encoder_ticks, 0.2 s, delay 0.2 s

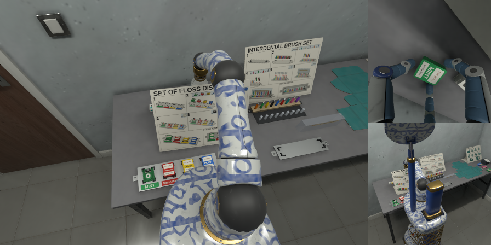R joints 11 70 12 57 -14 54 -98, 669 -58 17, 1 -1 -100, -17 99 -1, 67, tips 0 -42 147, 36 21 147, -36 21 147. Torso joints 566. Base. Head -10 57. Camera 10 139 798, 54 -10 -83, -17 -98 0
2173,2843,2185,2697,1885,2660,932,67,0,-42,147,36,21,147,-36,21,147,566,0,0,2048,1935,2692

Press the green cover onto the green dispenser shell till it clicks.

2173,2843,2185,2698,1885,2660,932,56,0,-34,147,32,19,147,-32,17,147,566,0,0,2048,1935,2692
